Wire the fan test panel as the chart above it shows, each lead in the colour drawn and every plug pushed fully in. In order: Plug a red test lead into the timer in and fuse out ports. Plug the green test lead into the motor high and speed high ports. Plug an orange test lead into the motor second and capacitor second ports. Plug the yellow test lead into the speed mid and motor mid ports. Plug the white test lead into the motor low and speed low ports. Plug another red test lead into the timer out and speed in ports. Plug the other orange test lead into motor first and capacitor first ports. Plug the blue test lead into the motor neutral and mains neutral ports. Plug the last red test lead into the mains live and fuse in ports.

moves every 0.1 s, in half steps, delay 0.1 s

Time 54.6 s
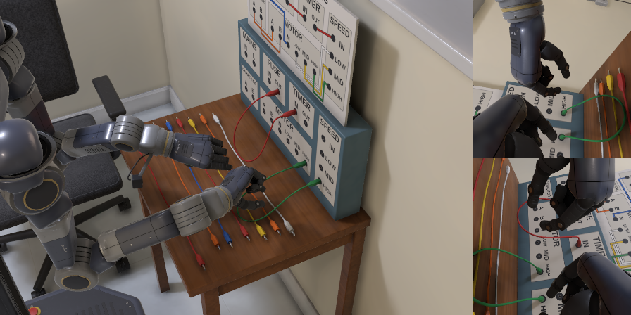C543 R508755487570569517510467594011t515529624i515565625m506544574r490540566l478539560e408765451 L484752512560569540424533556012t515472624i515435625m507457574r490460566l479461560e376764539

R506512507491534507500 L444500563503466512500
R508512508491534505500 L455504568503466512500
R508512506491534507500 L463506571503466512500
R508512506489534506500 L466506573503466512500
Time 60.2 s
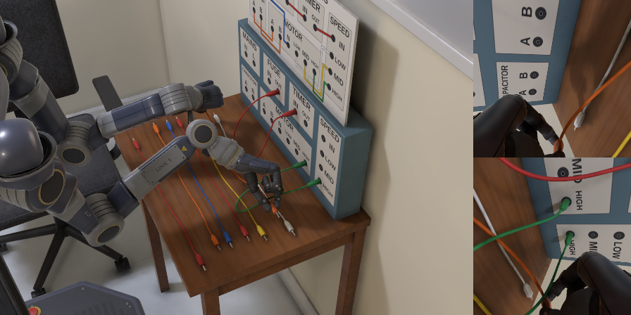C543 R514766491527572436592500539000t515537625i516559626m506544565r490542557l478541552e416757475 L472766584473572564408500461002t515465624i516442626m507455565r490458557l478459553e391759543

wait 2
R485498500503492499500t501512497i501488496r500500501 L490498489499510497500t502491498i502509497
R470496498503482497500i501487496m500500499r501500500 L478496480500518496500t502490497i502510496l500500499
R457492494504474495500t501513496i502487496m500501499r500500499l500501499 L467494470500526496500t502489497m500500499r499500499l500499499
R448492495506468496500m500501498r500501498 L463492464500532496500
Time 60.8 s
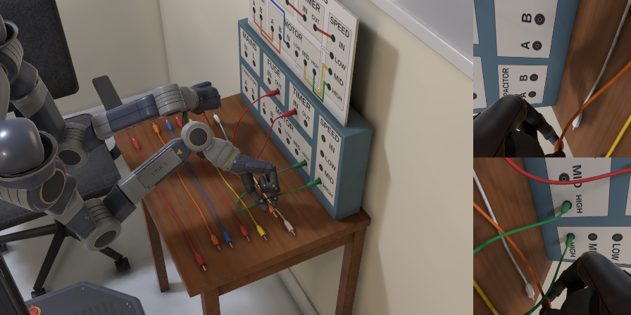C543 R511765491534573440588498548000t515537625i515559626m506544564r490542558l478541552e411761468 L469765581481572566405502470001t515465624i516443626m507455565r490457557l478459552e383762542

R446492494506464496500 L461492464499534493500i501510497m500500498r500499499l500499499
R445492496504464495500t501515495i502485495 L463494464499534493500
R444492500504464495500t502517494i503482494 L466494468499534493500
R441492510506464496500t502519493i504481493 L472492475499534493500
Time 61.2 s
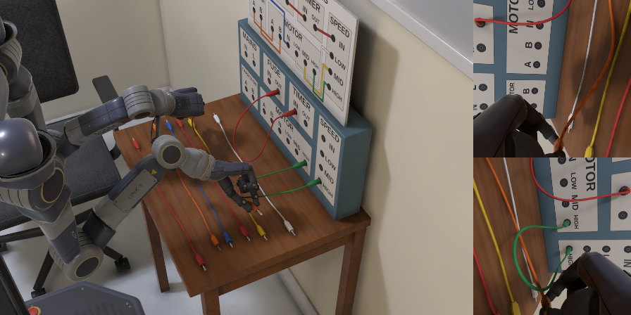C543 R499764491551573454572493569000t515537625i515559626m506545563r490543556l478542551e403765450 L462764573502573568400507496001t516465624i516442626m507455563r490457556l478458551e366766540

R437488529505466498500t502521492i504479492 L491488490501534494500
R437486551505466498500t502522491i503477490 L510486507501534494500
R443486567506464496500t502516495i501483494 L521486516499534493500t501489496i502512496
R449488574506464496500t503518494i500481493 L524486519499534493500t501487495i502514495
